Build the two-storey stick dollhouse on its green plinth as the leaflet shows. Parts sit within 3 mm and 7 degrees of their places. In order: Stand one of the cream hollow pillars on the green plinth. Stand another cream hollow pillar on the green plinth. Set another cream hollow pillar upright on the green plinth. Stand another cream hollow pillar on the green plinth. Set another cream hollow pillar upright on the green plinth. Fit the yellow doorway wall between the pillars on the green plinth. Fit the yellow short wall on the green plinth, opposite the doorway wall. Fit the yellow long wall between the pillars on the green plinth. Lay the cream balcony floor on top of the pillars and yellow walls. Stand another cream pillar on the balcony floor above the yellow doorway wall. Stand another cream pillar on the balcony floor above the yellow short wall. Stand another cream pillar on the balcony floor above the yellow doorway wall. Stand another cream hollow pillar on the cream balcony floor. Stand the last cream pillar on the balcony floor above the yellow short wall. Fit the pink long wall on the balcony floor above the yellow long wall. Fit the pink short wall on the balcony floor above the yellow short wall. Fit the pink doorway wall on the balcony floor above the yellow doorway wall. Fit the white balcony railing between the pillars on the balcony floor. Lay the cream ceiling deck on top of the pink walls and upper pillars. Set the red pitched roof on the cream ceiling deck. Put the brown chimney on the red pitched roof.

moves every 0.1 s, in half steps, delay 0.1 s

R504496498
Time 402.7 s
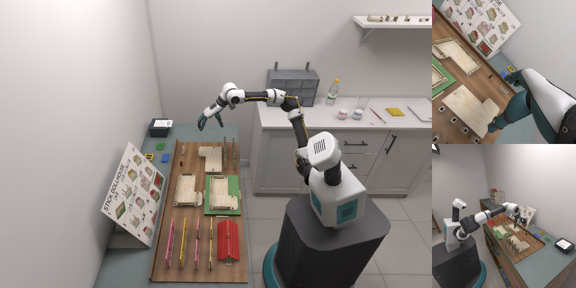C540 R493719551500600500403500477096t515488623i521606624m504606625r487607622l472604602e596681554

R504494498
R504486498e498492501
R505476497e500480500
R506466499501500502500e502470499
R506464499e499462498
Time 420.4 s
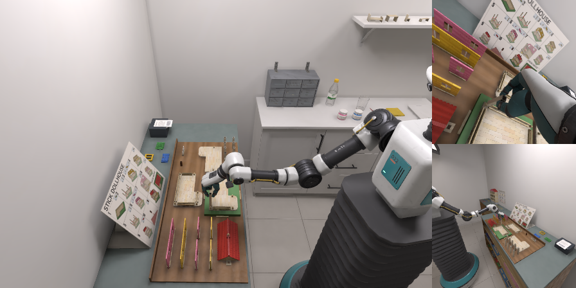C540 R492748457500600500400500507002t515533624i516556625m506545565r490542558l478541553e595708452

R504508498
R504508498t502508498i501493498l500500499
R504508498
R502508499
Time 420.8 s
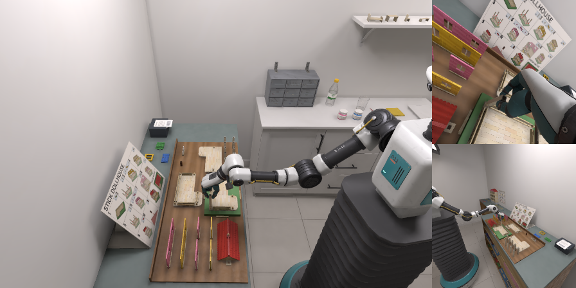C540 R492750457500600500400500507002t516534624i516556626m506545565r490542558l478541552e596709453

R502508499
R501508497
R504508498
R504506498
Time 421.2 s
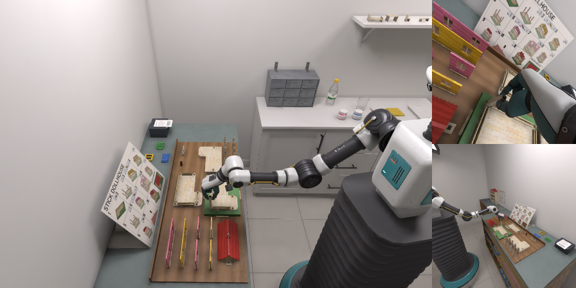C540 R492752457500600500400500507002t516534624i516557626m506545565r490542558l478541552e596709452

hold
R502498499
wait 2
Rt501504499i501495499
R501494497t500501500i500499500
Rt500498500i500502500
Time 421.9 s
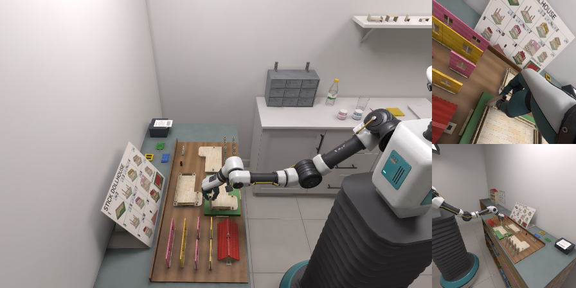C540 R492753457500600500400500507002t516534624i516557626m506545565r490542558l478541552e596709452

R504494498t500496500i499504500
R504494498t500492499i499510499m500500502r500500501l500500501
Rt499492500i499511500m500499505r500499504l501498503
Rt499496500i499507500m500500504
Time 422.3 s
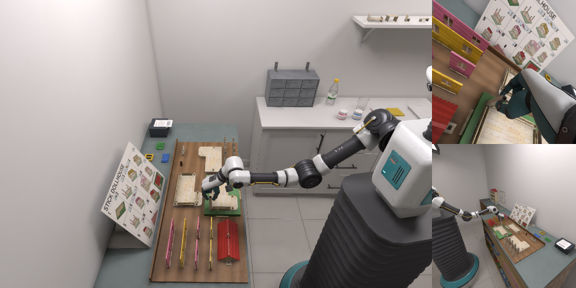C540 R492753457500600500400500507012t516527624i515564626m506545566r490542558l478541553e596709452

Ri500502500m500499506r500500504l501498503
Rm500499504r500501503l501499503
R502494499m500499504r500500502
R502480499m500500502r500500502l500500502
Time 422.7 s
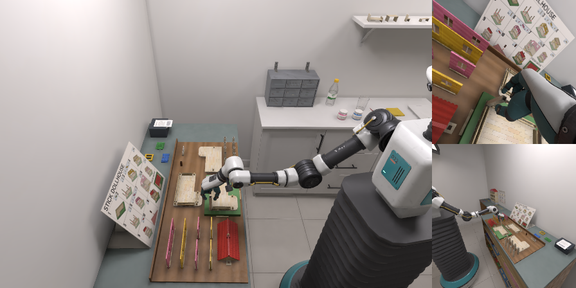C540 R492753457500600500400500507016t515525624i515568626m506543572r490541563l479538556e596709452

R503464501
R508456518r500500502
R516460543l500501501
R524476575r500499501
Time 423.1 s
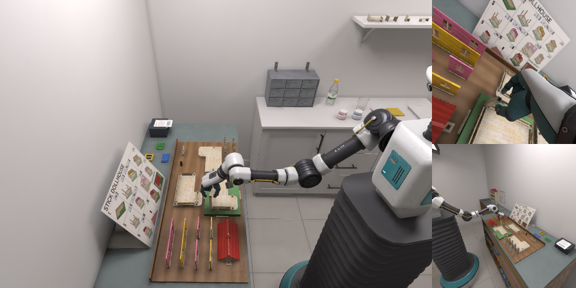C540 R492747459500600500400500507016t515525624i515568626m507543574r490541565l478538558e596709454

R529490599
R532498611500502500500
R532500611
R533502608
